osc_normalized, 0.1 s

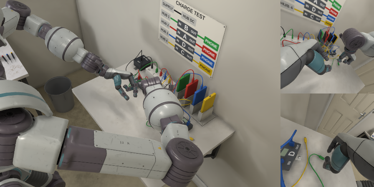R 586 -201 850, 1 0 -100, -28 -96 0, 7, tips 25 38 133, 26 78 135, 9 54 93. L 552 23 954, -14 -82 -55, -99 14 4, 10, tips 21 -37 153, 23 -79 155, 8 -55 93. Base. Camera 73 -696 1882, 41 55 -73, 80 -60 0

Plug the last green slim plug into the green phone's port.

[0.000, 0.000, 0.000, 0.003, -0.001, -0.002, 0.88, 0.000, 0.000, 0.000, 0.000, 0.000, 0.000, 0.000, 0.000, 0.000, 0.000, 0.000, 0.000, 0.000, 0.000, 0.000, 0.83, 0.000, 0.000, 0.000, 0.000, 0.000, 0.000, 0.000, 0.000, 0.000, 0.000, 0.000, 0.000]
